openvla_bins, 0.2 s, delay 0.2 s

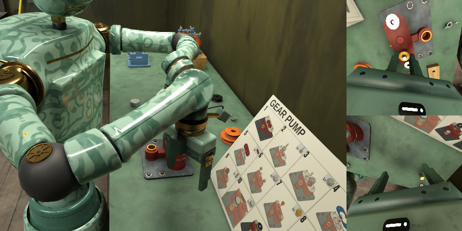R 30 132 684, -4 86 50, 69 39 -61, 90. L 2 42 942, -5 86 51, -93 -22 29, 27. Base. Camera 607, 4 -86 -50

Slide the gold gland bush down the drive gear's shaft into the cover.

128 128 128 128 128 128 210 128 133 130 128 128 128 0 128 128 128
